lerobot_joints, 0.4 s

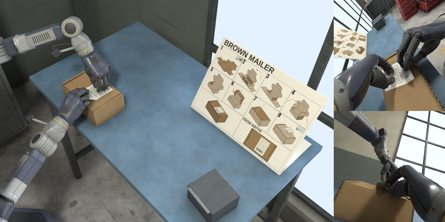R joints 63 -8 -87 101 -130 -8 135, 537 4 901, 85 38 -36, 43 -10 90, 0, tips 14 41 123, 22 52 125, 6 52 124, -10 43 56, -22 42 51. L joints 10 79 -60 49 88 -82 -50, 599 6 896, -1 3 -100, -11 99 3, 10, tips 15 -34 124, 24 -58 125, 7 -59 125, -10 -41 66, -21 -39 59. Torso joints 474. Base. Camera 131 -902 1864, 44 50 -75, 74 -67 0
{"right_j1.pos": 63.5, "right_j2.pos": -7.6, "right_j3.pos": -86.7, "right_j4.pos": 101.0, "right_j5.pos": -129.9, "right_j6.pos": -8.3, "right_j7.pos": 135.5, "right_grip.pos": 0, "right_thumb_x.pos": 14.1, "right_thumb_y.pos": 41.4, "right_thumb_z.pos": 123.5, "right_index_x.pos": 22.5, "right_index_y.pos": 52.3, "right_index_z.pos": 124.8, "right_middle_x.pos": 6.2, "right_middle_y.pos": 52.3, "right_middle_z.pos": 124.4, "right_ring_x.pos": -10.0, "right_ring_y.pos": 43.2, "right_ring_z.pos": 55.7, "right_little_x.pos": -22.1, "right_little_y.pos": 41.9, "right_little_z.pos": 50.6, "left_j1.pos": 10.4, "left_j2.pos": 78.6, "left_j3.pos": -59.5, "left_j4.pos": 49.0, "left_j5.pos": 87.9, "left_j6.pos": -81.7, "left_j7.pos": -50.4, "left_grip.pos": 10, "left_thumb_x.pos": 15.3, "left_thumb_y.pos": -33.7, "left_thumb_z.pos": 124.3, "left_index_x.pos": 23.9, "left_index_y.pos": -57.7, "left_index_z.pos": 125.3, "left_middle_x.pos": 6.6, "left_middle_y.pos": -59.2, "left_middle_z.pos": 124.8, "left_ring_x.pos": -9.7, "left_ring_y.pos": -40.6, "left_ring_z.pos": 66.0, "left_little_x.pos": -21.4, "left_little_y.pos": -39.3, "left_little_z.pos": 59.5, "t1.pos": 473.8, "forward.pos": 0.0, "left.pos": 0.0, "turn_left.pos": 0.0}

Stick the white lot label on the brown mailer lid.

{"right_j1.pos": 63.6, "right_j2.pos": -7.7, "right_j3.pos": -86.7, "right_j4.pos": 101.1, "right_j5.pos": -129.9, "right_j6.pos": -8.2, "right_j7.pos": 135.5, "right_grip.pos": 0, "right_thumb_x.pos": 14.8, "right_thumb_y.pos": 54.2, "right_thumb_z.pos": 118.5, "right_index_x.pos": 21.2, "right_index_y.pos": 44.9, "right_index_z.pos": 121.8, "right_middle_x.pos": 5.2, "right_middle_y.pos": 45.4, "right_middle_z.pos": 120.4, "right_ring_x.pos": -10.2, "right_ring_y.pos": 43.4, "right_ring_z.pos": 55.6, "right_little_x.pos": -21.7, "right_little_y.pos": 41.9, "right_little_z.pos": 50.6, "left_j1.pos": 6.6, "left_j2.pos": 80.7, "left_j3.pos": -58.6, "left_j4.pos": 39.2, "left_j5.pos": 88.0, "left_j6.pos": -81.6, "left_j7.pos": -56.0, "left_grip.pos": 12, "left_thumb_x.pos": 15.2, "left_thumb_y.pos": -34.0, "left_thumb_z.pos": 123.9, "left_index_x.pos": 24.0, "left_index_y.pos": -62.3, "left_index_z.pos": 126.4, "left_middle_x.pos": 6.3, "left_middle_y.pos": -60.1, "left_middle_z.pos": 125.0, "left_ring_x.pos": -10.5, "left_ring_y.pos": -40.6, "left_ring_z.pos": 66.1, "left_little_x.pos": -21.6, "left_little_y.pos": -39.5, "left_little_z.pos": 59.6, "t1.pos": 473.7, "forward.pos": 0.0, "left.pos": 0.0, "turn_left.pos": 0.0}
